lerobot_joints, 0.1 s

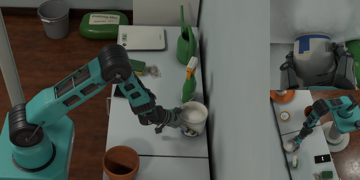R joints -16 50 116 -7 -40 -98, 606 193 42, 76 30 -58, -37 93 0, 95, tips 0 -60 123, 19 47 124, 0 50 124, -19 53 125. Camera 439 -962 1449, -3 68 -73, 100 4 0
{"j1.pos": -15.5, "j2.pos": 49.7, "j3.pos": 115.5, "j4.pos": -6.6, "j5.pos": -39.5, "j6.pos": -97.9, "grip.pos": 90, "thumb_x.pos": 0.0, "thumb_y.pos": -60.1, "thumb_z.pos": 122.7, "index_x.pos": 19.3, "index_y.pos": 47.2, "index_z.pos": 124.1, "middle_x.pos": 0.0, "middle_y.pos": 49.7, "middle_z.pos": 123.8, "ring_x.pos": -19.3, "ring_y.pos": 53.3, "ring_z.pos": 125.4}

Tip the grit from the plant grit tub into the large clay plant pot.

{"j1.pos": -15.5, "j2.pos": 48.6, "j3.pos": 115.7, "j4.pos": -6.5, "j5.pos": -38.7, "j6.pos": -97.7, "grip.pos": 76, "thumb_x.pos": 0.0, "thumb_y.pos": -35.1, "thumb_z.pos": 127.7, "index_x.pos": 19.3, "index_y.pos": 28.7, "index_z.pos": 124.2, "middle_x.pos": 0.0, "middle_y.pos": 24.7, "middle_z.pos": 123.8, "ring_x.pos": -19.3, "ring_y.pos": 46.5, "ring_z.pos": 127.5}
